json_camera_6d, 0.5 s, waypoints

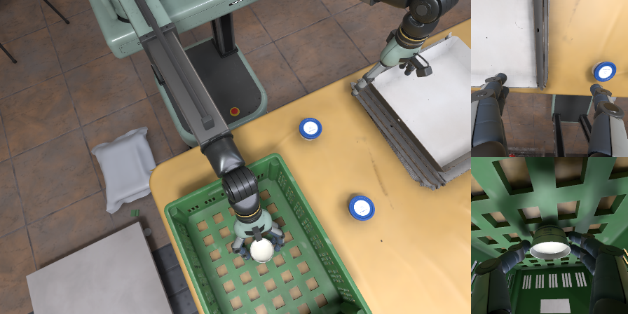R 65 235 785, 23 73 64, 93 -35 7, 60, tips 0 -39 146, 12 37 147, -12 39 146. L 372 -198 782, 6 34 94, -90 43 -10, 126, tips 0 75 145, 12 -74 147, -12 -74 147. Camera 857, -6 -34 -94
{"right": {"position": [0.065, 0.235, 0.785], "rotation": [-0.274, -0.582, 0.766, 0.934, -0.352, 0.066], "gripper": 0.060, "thumb": [0.000, -0.039, 0.146], "index": [0.012, 0.037, 0.147], "middle": [-0.012, 0.039, 0.146]}, "left": {"position": [0.372, -0.198, 0.782], "rotation": [0.436, 0.837, -0.332, -0.898, 0.429, -0.097], "gripper": 0.126, "thumb": [0.000, 0.075, 0.145], "index": [0.012, -0.074, 0.147], "middle": [-0.012, -0.074, 0.147]}}

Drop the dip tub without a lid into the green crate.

{"right": {"position": [0.064, 0.229, 0.770], "rotation": [-0.280, -0.579, 0.766, 0.931, -0.359, 0.068], "gripper": 0.115, "thumb": [0.000, -0.071, 0.146], "index": [0.012, 0.070, 0.147], "middle": [-0.012, 0.070, 0.146]}, "left": {"position": [0.372, -0.198, 0.783], "rotation": [0.436, 0.837, -0.332, -0.898, 0.429, -0.097], "gripper": 0.126, "thumb": [0.000, 0.075, 0.145], "index": [0.012, -0.074, 0.147], "middle": [-0.012, -0.074, 0.147]}}
